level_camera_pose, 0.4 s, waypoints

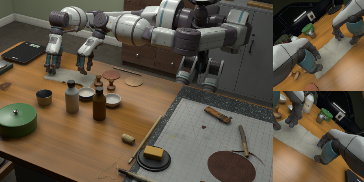R -367 904 1596, -1 100 -4, -23 -4 -97, 42, tips 21 37 153, 30 99 154, 6 99 154. L -204 876 1545, -2 100 -4, 52 4 85, 24, tips 21 -36 153, 30 -80 155, 6 -80 155. Camera 1840, 3 54 84, 100 -6 0
R408726649499600496477496403042t500500500i500500500m500500500 L449719636498600496552504585024t500500500i500500500m500500500

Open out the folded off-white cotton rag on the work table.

R408725650499600496477496403046t500496501 Lt500500499
